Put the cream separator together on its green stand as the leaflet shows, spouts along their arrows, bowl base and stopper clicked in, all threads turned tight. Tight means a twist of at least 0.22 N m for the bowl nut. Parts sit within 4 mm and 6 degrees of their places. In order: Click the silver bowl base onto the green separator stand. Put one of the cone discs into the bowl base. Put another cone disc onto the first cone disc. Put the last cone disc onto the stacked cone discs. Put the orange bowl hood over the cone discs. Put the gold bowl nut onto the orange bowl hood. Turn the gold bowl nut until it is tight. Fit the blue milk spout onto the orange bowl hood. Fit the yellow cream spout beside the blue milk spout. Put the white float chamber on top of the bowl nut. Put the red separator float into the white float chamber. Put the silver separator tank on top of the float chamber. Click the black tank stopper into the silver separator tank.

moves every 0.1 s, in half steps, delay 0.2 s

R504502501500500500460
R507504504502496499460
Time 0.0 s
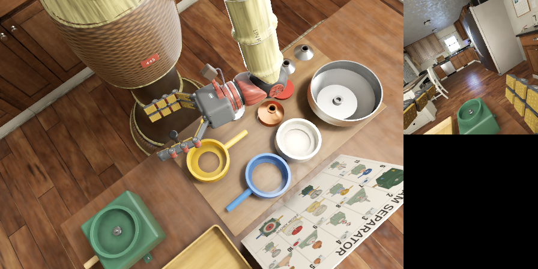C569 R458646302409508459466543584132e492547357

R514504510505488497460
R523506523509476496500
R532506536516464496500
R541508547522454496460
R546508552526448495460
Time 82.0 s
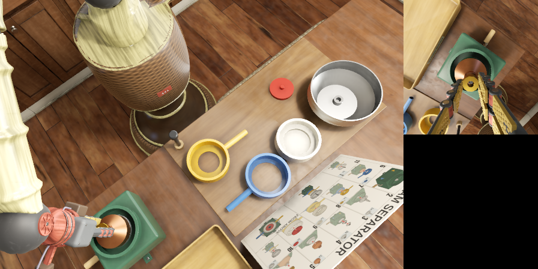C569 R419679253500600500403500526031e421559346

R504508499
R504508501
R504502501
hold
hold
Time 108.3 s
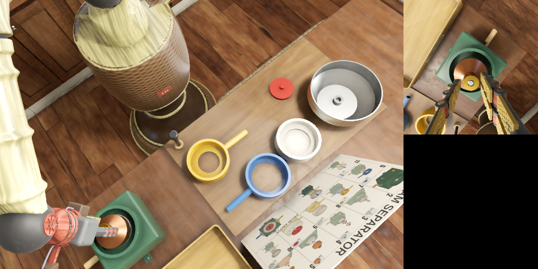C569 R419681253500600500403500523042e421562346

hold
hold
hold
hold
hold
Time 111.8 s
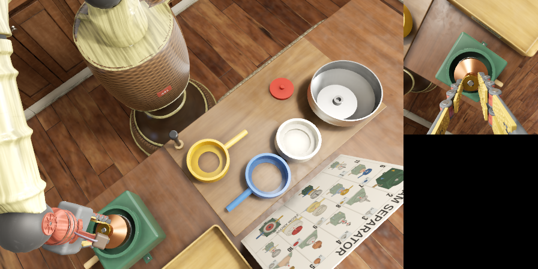C569 R418681252500600499464499407031e421562346

R508502500502606501500
R508502500502566501500
R506502500502526501500
hold
hold
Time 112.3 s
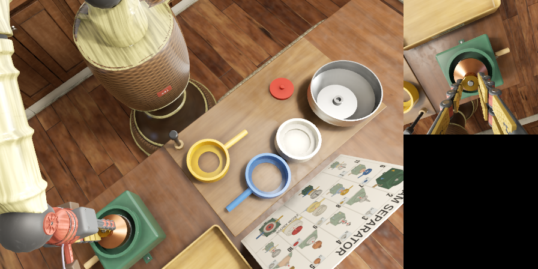C569 R419681253500600500405500469031e421562346

R506502500500500500512
hold
hold
hold
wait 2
R502504499500488500500
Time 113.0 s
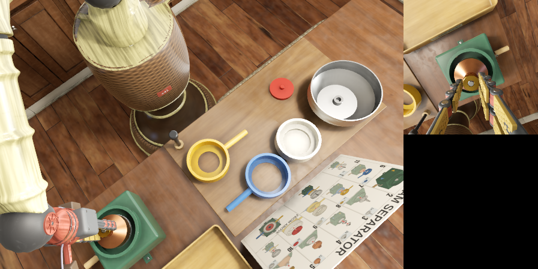C569 R419681253500600500404500472037e421562346

R501502498500450500500
R501502498501410498500
R501502498501386498500
R502504499500382500500
R502502499500382500500
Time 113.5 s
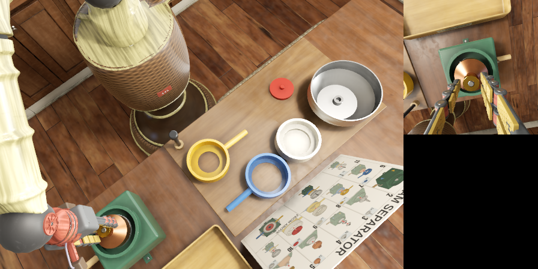C569 R419681253500600500418500443043e421562346

R502502499500382500500
R503502497501382498500
R503504497501384498500
R503502497500384500500
R505502497500382500500
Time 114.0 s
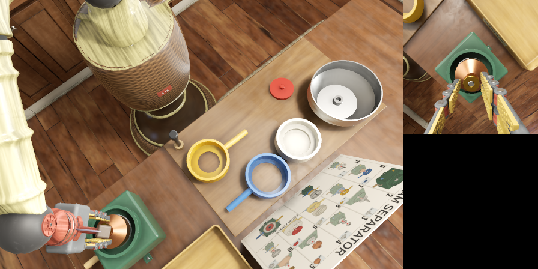C569 R418681252500600500507500400043e420562346

R507502498500382500500
R505504497500382500500
R504504499500382500500
R504502499501382498500
R506502500501384498500
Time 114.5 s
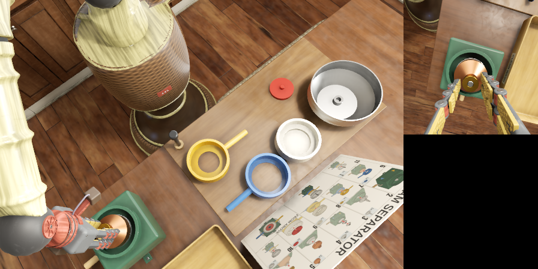C569 R419681252500600500589500454043e421563345

R506502500500384500500
R506504500500382500500
R506502500500382500500
R506502502500382500500
R506502502500382500500
